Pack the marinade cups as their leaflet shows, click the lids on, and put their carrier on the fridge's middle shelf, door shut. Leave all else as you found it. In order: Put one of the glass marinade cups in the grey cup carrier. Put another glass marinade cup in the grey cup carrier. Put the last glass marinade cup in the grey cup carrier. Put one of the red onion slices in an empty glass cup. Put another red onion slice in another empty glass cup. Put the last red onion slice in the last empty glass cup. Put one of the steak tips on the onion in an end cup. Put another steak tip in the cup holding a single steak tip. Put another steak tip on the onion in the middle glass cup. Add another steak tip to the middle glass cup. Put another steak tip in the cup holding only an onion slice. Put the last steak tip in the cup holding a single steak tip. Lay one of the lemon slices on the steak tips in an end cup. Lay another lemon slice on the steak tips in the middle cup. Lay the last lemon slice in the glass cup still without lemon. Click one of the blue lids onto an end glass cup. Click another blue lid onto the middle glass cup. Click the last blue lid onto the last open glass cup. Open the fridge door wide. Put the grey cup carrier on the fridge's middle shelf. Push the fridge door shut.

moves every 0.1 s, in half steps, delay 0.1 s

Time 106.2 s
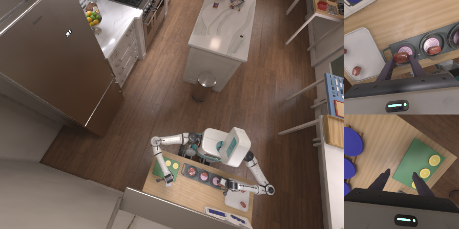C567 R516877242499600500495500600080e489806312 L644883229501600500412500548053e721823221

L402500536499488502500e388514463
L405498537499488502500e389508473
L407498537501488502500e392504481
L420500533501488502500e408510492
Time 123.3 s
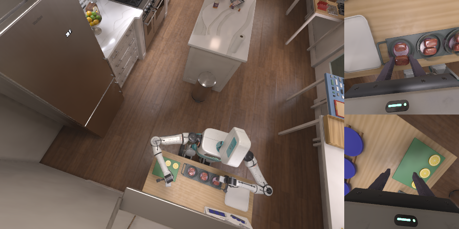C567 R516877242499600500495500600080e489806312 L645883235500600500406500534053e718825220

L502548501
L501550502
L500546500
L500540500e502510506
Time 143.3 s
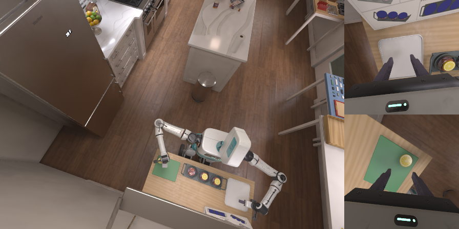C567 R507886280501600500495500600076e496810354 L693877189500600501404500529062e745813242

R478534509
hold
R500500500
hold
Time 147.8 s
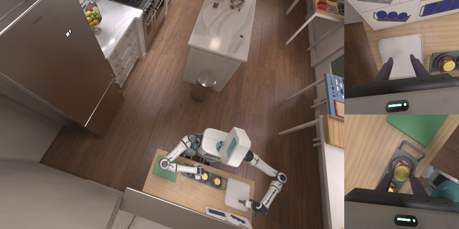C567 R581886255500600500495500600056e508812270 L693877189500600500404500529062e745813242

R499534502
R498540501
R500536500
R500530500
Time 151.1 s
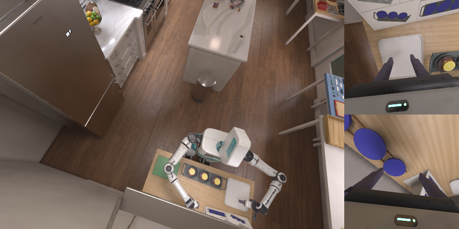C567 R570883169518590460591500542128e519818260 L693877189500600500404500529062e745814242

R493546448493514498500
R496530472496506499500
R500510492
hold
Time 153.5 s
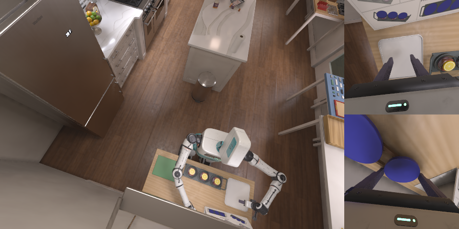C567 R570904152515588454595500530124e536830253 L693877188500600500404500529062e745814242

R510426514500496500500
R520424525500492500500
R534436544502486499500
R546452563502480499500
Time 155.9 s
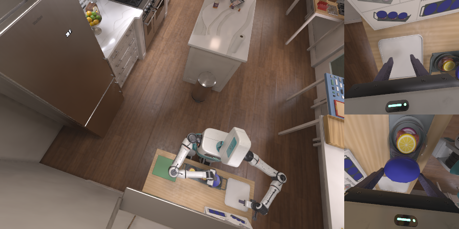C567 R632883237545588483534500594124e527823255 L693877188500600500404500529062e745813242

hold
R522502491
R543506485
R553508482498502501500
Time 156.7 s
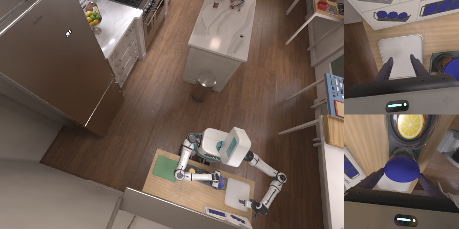C567 R645887232545588483534500594124e539825250 L694877188500600500404500529062e745813242

R502524501
R500522500
R500522500
R498522501
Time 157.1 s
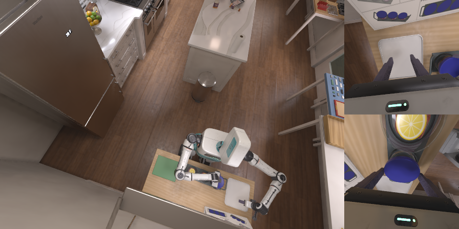C567 R646892232545588483534501594124e540828250 L693877189500600500404500529062e745814242

R498522501
R498524501
hold
hold
R498520501
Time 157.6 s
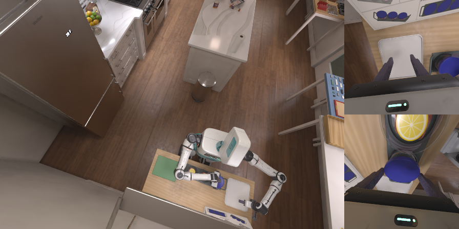C567 R646893232546587483534500594124e540829251 L693877189500600500404500529062e745814242

R498512501
R498504501501500504510
R499502502
hold
R500498500
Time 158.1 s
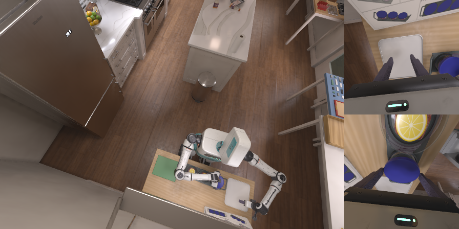C567 R645893232545588483534500594128e540829251 L694877188500600501404500529062e745814242

hold
hold
hold
R499472498
R494446495500502500500
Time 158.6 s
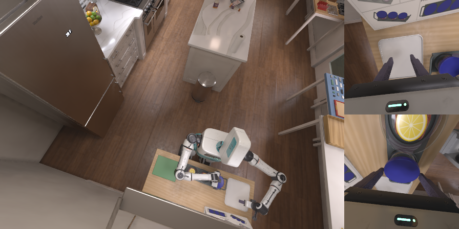C567 R645893232545588483534500594128e540828250 L693877188500600500404500529062e745814242

R470442484500508500500
R445454469502514501500
R423474454503518503500
R413492449501520504500
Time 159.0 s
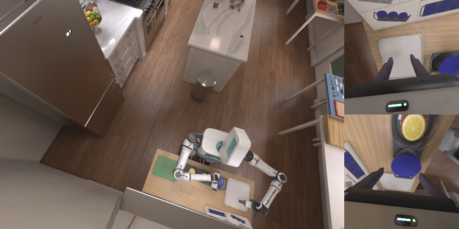C567 R639882228544588481540500592128e535822251 L693877189500600500404500529062e745814242

R409500448501522504500e442484530
R407502449503524503500
R407502447503524503500
R408502446501522504500
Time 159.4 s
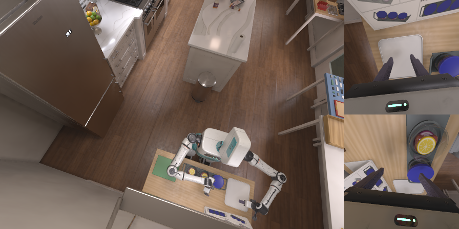C567 R619881217538589476554499584128e522819258 L693877188500600500404500529062e745814242

R409502448501522504500
R409500448501524504500
R409500448501524504500
R409500448503522503500
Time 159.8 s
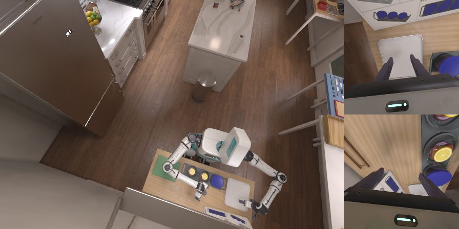C567 R599881205531590471568500573128e514818264 L693877189500600500404500529062e745814242

R407500449503522503500
R407500449503522503500
R409502448503520503500
R409502448502520501500
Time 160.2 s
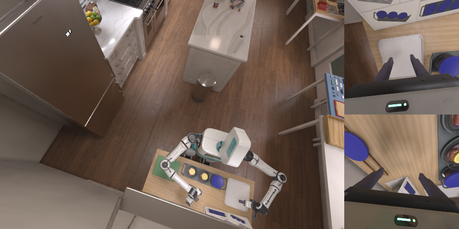C567 R579881194524592469580499561128e509817269 L693877189500600500404500529062e745814242

R407500449501522502500e495490504
R408500451501522504500
R409500448503522503500
R410504450503522503500
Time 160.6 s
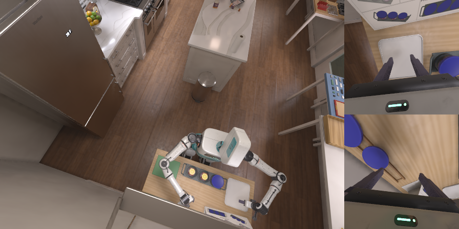C567 R558881183518593467588499547128e508816270 L693877189500600500404500529062e745814242

R412518451501520504500
R420534455501518502500
R439546464501512502500
R459548477501508502500
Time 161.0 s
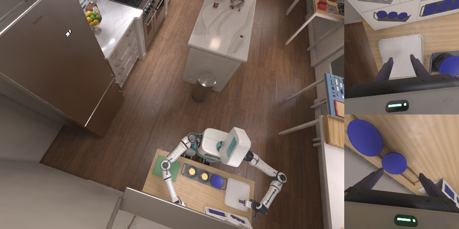C567 R539885172512594467594499533128e511817267 L693877189500600500404500529062e745814242

R480530489
R495510497
hold
hold
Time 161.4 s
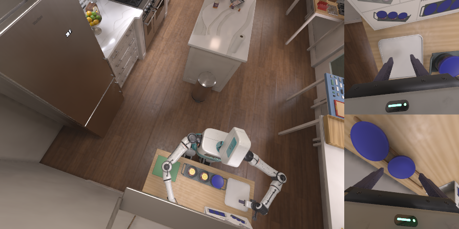C567 R534891169511594468595500530128e514820265 L693877188500600500404500529062e745814242

hold
R499522498
R501542496
R503550495
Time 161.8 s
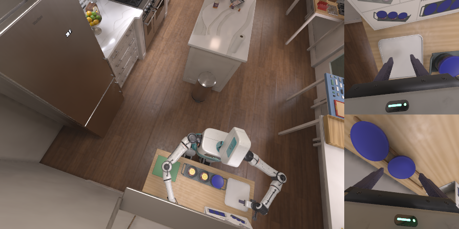C567 R534892169510594467595500530128e514821265 L693877188500600500404500529062e745814242

R503544495
R503532491498500501500
R505522484
R508514477
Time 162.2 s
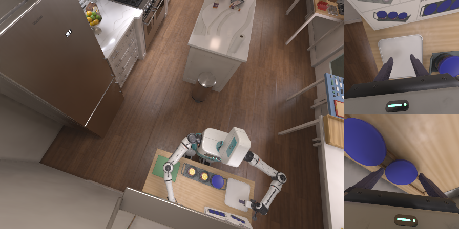C567 R534903168510594467595500530128e517825263 L693877189500600500404500529062e745814242

R508510477
R504504486
R501502496
hold
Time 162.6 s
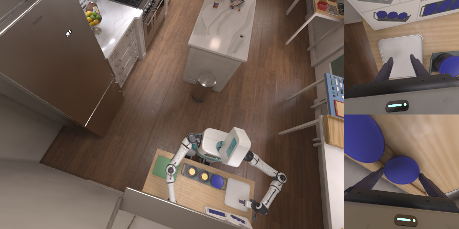C567 R536905164510594467595500530128e522827259 L694877188500600500404500529062e745814242

R500500500500500500475
hold
hold
hold
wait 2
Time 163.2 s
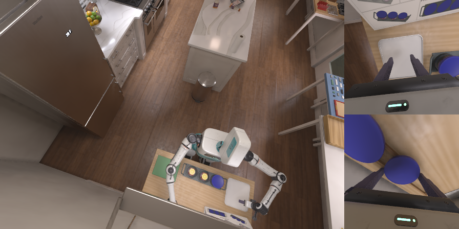C567 R536905163510594467595500530124e523827259 L693877188500600500404500529062e745814242

R500496500
R501470502
R503442503
R510426514500496500500
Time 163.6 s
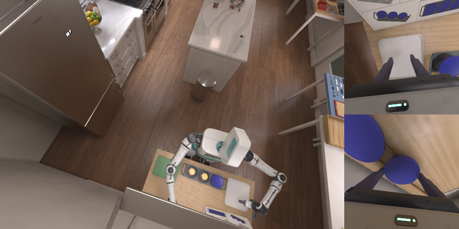C567 R536902164510594467595500530124e522825260 L693877188500600501404500529062e745814242

R523424528500490500500
R537436547500484500500
R551454564502480499500
R561476578502476499500
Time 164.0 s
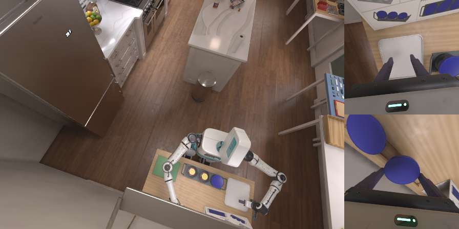C567 R541887169512594467593501536124e514818265 L693877188500600501404500529062e745814242

R567490584501472498500
R570500587503472497500
R570502587504472499500e477494528
R570502587502472499500
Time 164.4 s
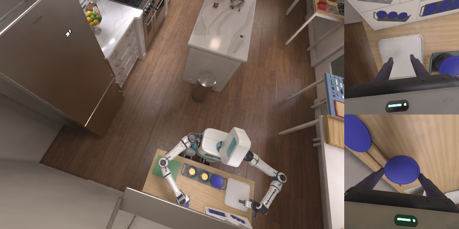C567 R553883185517594469586501551124e506817273 L693877189500600501404500529062e745814242

R570500587502472499500
R569502590502472499500
R571502589501472498500
R570502587501472498500
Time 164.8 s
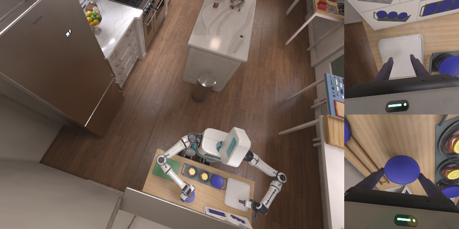C567 R570883206523594474572502570124e502816278 L693877189500600501404500529062e745814242

R570502587502472499500
R569502588502472499500e505500494
R569500588502472499500e505498490
R569500588502472499500e513502481
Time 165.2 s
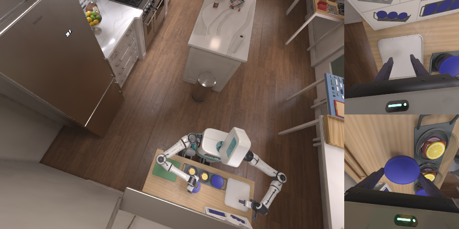C567 R585884225528594480556501583124e502817279 L693877188500600501404500529062e745814242

R565500585502474499500e520504475
R556500573502478499500
R545500557502482499500
R524500532502488499500
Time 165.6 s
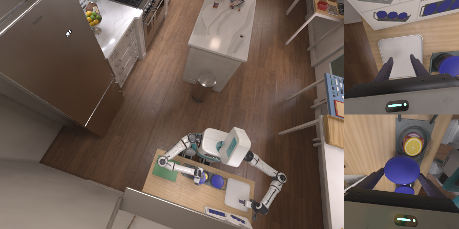C567 R598883243532594486539501592124e505818274 L693877188500600500404500529062e745814242

R507500510
hold
hold
hold
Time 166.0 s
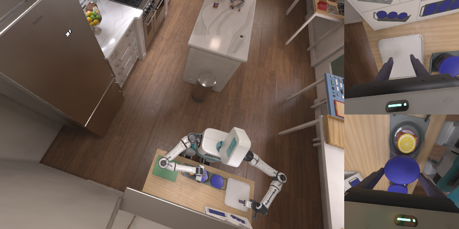C567 R602883248532594488534500594124e506818272 L693877188500600500404500529062e745814242

R523504493
R544508487
R554510484
R549510483
